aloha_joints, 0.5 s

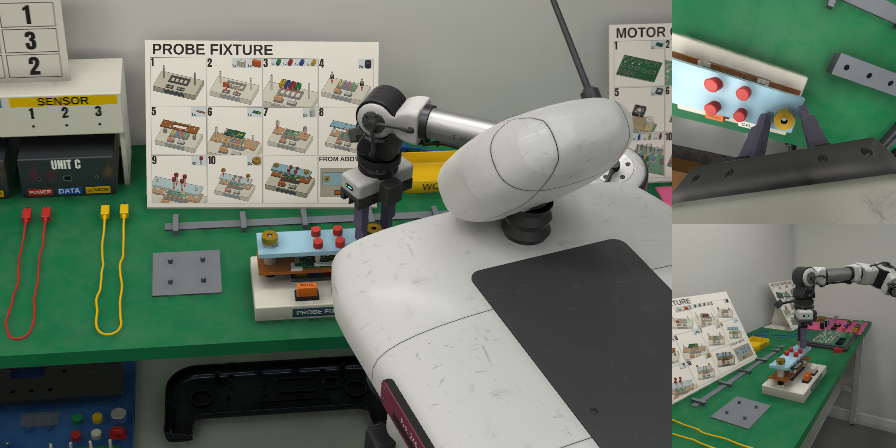R joints 68 113 -83 111 -66 88 29, 682 -64 112, 1 0 -100, 27 -96 0, 41. Torso joints 506. Camera -642 568 1205, 74 -32 -60, -37 -93 3
[1.182, 1.976, -1.445, 1.931, -1.157, 1.528, 0.499, 0.38, 0.506]

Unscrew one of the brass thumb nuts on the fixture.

[1.181, 1.975, -1.445, 1.931, -1.158, 1.529, 0.493, 0.35, 0.506]
